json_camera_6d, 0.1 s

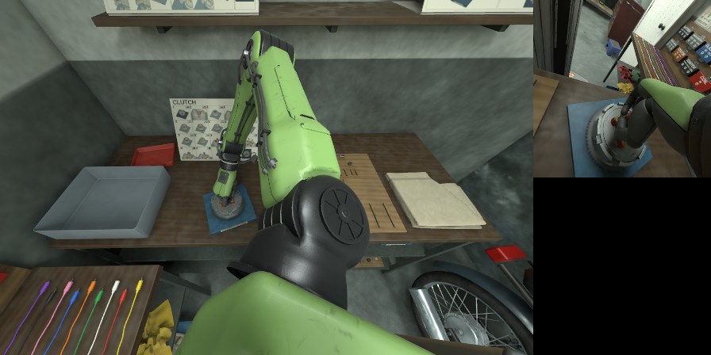R -140 85 695, 0 59 80, -39 74 -55, 1, tips 18 35 106, 19 56 107, 6 44 64, -10 43 57. Base. Head -66 52. Camera 694, 0 -61 -79
{"arm": {"position": [-0.140, 0.085, 0.695], "rotation": [0.921, 0.312, -0.233, -0.389, 0.741, -0.547], "gripper": 0.001, "thumb": [0.018, 0.035, 0.106], "index": [0.019, 0.056, 0.107], "middle": [0.006, 0.044, 0.064], "ring": [-0.010, 0.043, 0.057]}, "base": [0.000, 0.000, 0.000], "head": [-1.153, 0.909]}

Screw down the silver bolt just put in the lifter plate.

{"arm": {"position": [-0.140, 0.086, 0.696], "rotation": [0.921, 0.312, -0.233, -0.390, 0.740, -0.548], "gripper": 0.000, "thumb": [0.018, 0.036, 0.105], "index": [0.019, 0.056, 0.106], "middle": [0.006, 0.045, 0.065], "ring": [-0.010, 0.043, 0.057]}, "base": [0.000, 0.000, 0.000], "head": [-1.152, 0.909]}
